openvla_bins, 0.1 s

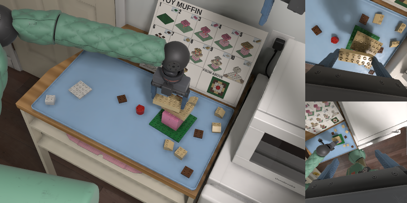R 291 -150 760, -5 61 79, 79 52 -34, 110. L 53 -5 1199, -5 61 79, 92 34 -20, 95. Camera 1079, 5 -60 -79

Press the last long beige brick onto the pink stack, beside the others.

128 128 128 128 128 128 255 131 134 127 128 135 138 192
